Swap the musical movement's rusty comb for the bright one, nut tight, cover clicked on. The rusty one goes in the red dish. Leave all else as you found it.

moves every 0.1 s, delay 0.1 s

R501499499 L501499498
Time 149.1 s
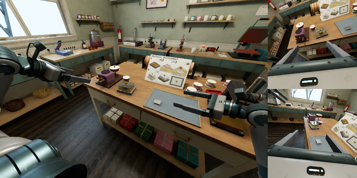C536 R561583343431527567570501571128e625628245 L422562364531558575586516452128e347584292 E525536

R501498498 L501497498
R500495498e500495500 L500494498e500495500
R500489498e499490500 L500488499e500489500
R500483499e499484500 L500483499e500483500
R501478499e499479500 L501477498e500478500
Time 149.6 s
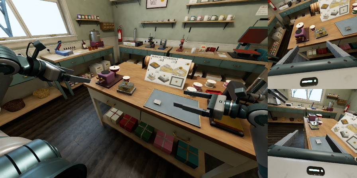C536 R561583343431527567570501571128e625628245 L422561364531558575586516452128e347583292 E525536

R501473499e500474501 L501472498e500473501
R501467498e501470503 L501467498e500468502
R500466498e502469504 L500466498e500467503
R500468498e501471503 L500468498e500469502
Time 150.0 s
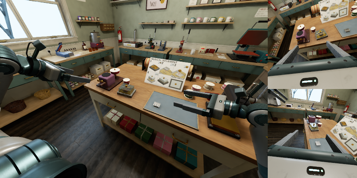C536 R561582343431527567570501571128e625628245 L422561364531558575586516452128e347583292 E525536

R500471499e500473501 L500471499e500472501
R501472499e500473500 L501472499e500472500
R501472498e500473500 L501472499e500472500
R501473498e500474500 L501473498e500473500
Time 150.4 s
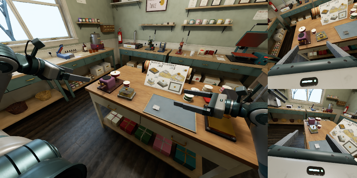C536 R561581343431527567570501571128e625627246 L422560364531558575586516452128e347582293 E525536

R500472498e500474501 L501472498e500473501
R500473499e499475500 L500473498e500474500
R500472499e499473500 L500472498e500473500
R501472498e499473500 L500472498e500472500
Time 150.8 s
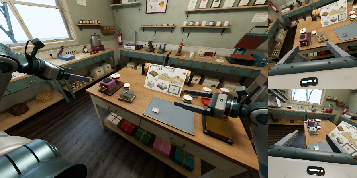C536 R561581343431527567570501571128e625627246 L422560364531558575586516452128e347582293 E525536

R501473498e500473499 L501472498e500473500
R501473498e500474500 L501472498e500472500
R501472498e500474501 L501472498e500472500
R501472498e500474501 L501472498e500473501
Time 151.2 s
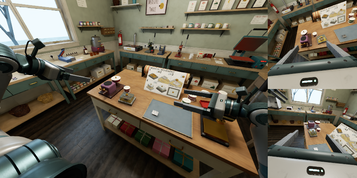C536 R561581343431527567570501571128e625627245 L422560364531558575586516452128e347582293 E525536

R500472498e500474501 L500472498e500473501
R500474499e500474500 L500473498e500474500
R500474499e499474500 L500473498e500474500
R501473498e499474500 L501473498e500473500
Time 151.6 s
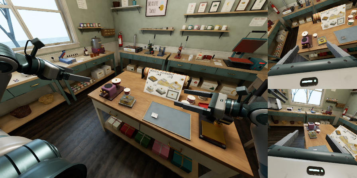C536 R561581343431527567570501571128e625627245 L422560364531559575586516452128e347582293 E525536

R501473498e499474500 L501473499e500473500
R501473498e500474500 L501473499e500473500
R500475498e499475499 L501474498e500475499
R500478498e498477497 L501478498e500478497
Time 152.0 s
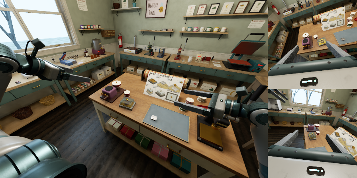C536 R561581343431527567570501571128e625627245 L422560364531558575586516452128e347582293 E525536

R500484498e498483497 L501484498e500483497
R501490498e499490498 L500490498
hold
R501498499
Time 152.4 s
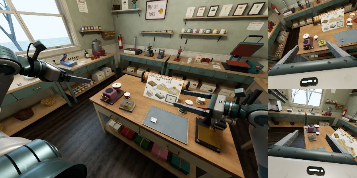C536 R561583343431527567570501571128e625628244 L422562364531559575586515452128e347584292 E525536

hold
hold
hold
hold
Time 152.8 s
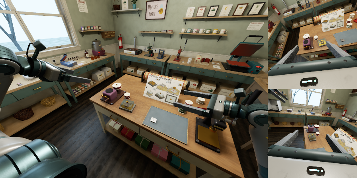C536 R561583343431527567570501571128e625628244 L422562364531559575586516452128e347584292 E525536

B501499503
B502497509
B505495519
B508492528
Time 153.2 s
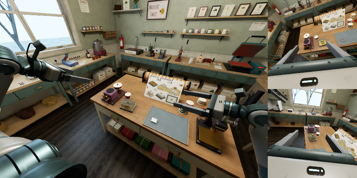C536 R561583343431527567570501571128e625628244 L422562364531558575586515452128e348584293 E525536

B510490538
L502499499 B512487546
B515485555
B517483562
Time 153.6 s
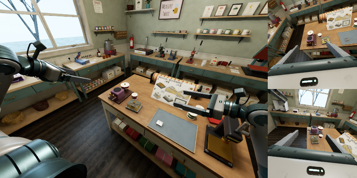C536 R561583343431527567570501571128e624628241 L422562364531559575586516452128e348583294 E525536

B519482568
B520481573
B522480578
B522479582
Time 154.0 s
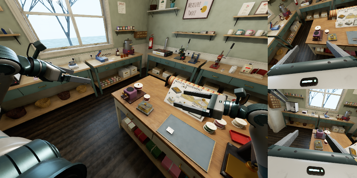C536 R561583343431527567570501571128e624628240 L422562365531558575586516452128e348584296 E525536

B523478584
B523477585
B524477584
B523478583
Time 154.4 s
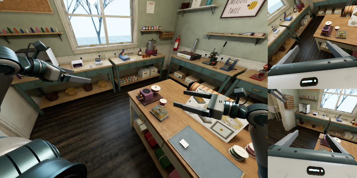C536 R561583343431527567570501571128e624628240 L422562364531558575586515452128e348584296 E525536

B522479580
B521480577
B520481572
B518482567
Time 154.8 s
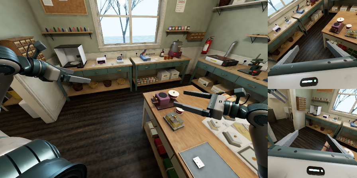C536 R561583343431527567570501571128e624628240 L422562364531558575586516452128e348584295 E525536

B516484560
B514486553
B512488544
B510490536
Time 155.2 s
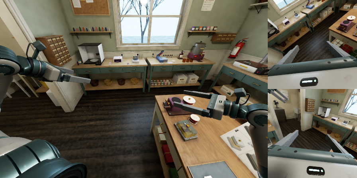C536 R561583343431527567570501571128e624628242 L422562364531558575586516452128e347584294 E525536

B507493526
B504496517
hold
hold
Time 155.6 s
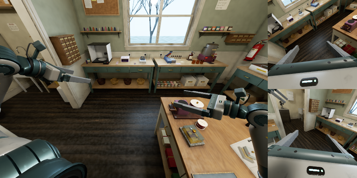C536 R561583343431527567570501571128e624628244 L422562364531558575586516452128e347584292 E525536

hold
hold
hold
E498500
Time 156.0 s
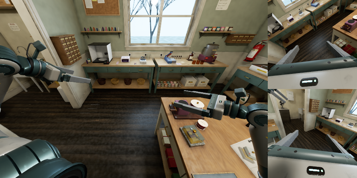C536 R561583343431527567570501571128e625628244 L422562364531558575586515452128e347584292 E525536

E486503
E462507
E431513
E399519
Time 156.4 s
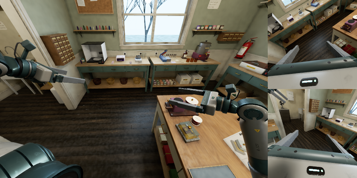C537 R551583348426527561564501577128e623628255 L411561358525559577590516459128e342583279 E520536

E371524
E351528
E340530
E339530
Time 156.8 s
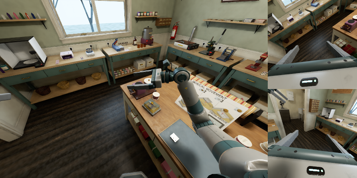C542 R493581360407527523524501597128e599626307 L363559308489558580599516502128e335581208 E494541

E347528
E364525
E389521
E421515
